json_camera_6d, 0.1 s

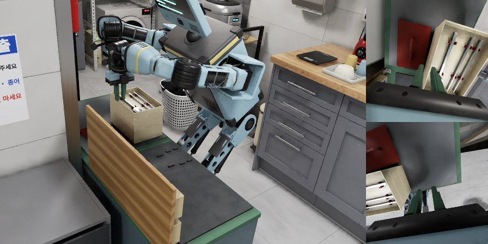R -334 -236 1773, -7 87 50, -59 -44 68, 24. L -267 -106 1580, -8 86 50, 79 -26 56, 19. Base. Camera 903, 8 -87 -49
{"right": {"position": [-0.334, -0.236, 1.773], "rotation": [-0.806, 0.241, -0.541, -0.588, -0.439, 0.680], "gripper": 0.024}, "left": {"position": [-0.267, -0.106, 1.580], "rotation": [-0.613, -0.440, 0.657, 0.787, -0.258, 0.561], "gripper": 0.019}, "base": [0.000, 0.000, 0.000]}

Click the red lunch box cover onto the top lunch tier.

{"right": {"position": [-0.334, -0.236, 1.773], "rotation": [-0.806, 0.242, -0.540, -0.587, -0.438, 0.680], "gripper": 0.024}, "left": {"position": [-0.303, -0.065, 1.578], "rotation": [-0.626, -0.430, 0.651, 0.776, -0.259, 0.575], "gripper": 0.019}, "base": [0.000, 0.000, 0.000]}
